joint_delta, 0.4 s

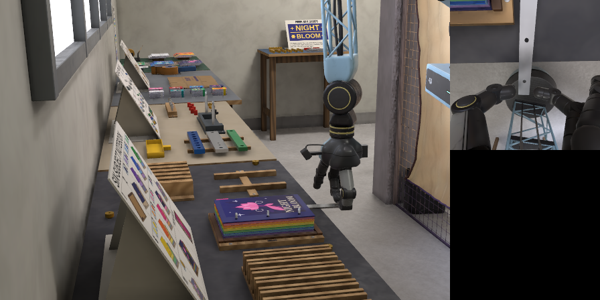R joints -21 46 4 137 40 -4 63, 429 166 6, 0 0 -100, 18 -98 0, 31, tips 0 -28 158, 30 124 157, 0 26 160, -30 122 159. Torso joints 588. Camera 561 1594 526, 11 -96 -26, -99 -10 -2

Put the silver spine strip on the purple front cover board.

R480478478502505526499501t500500500m500501500r500502497
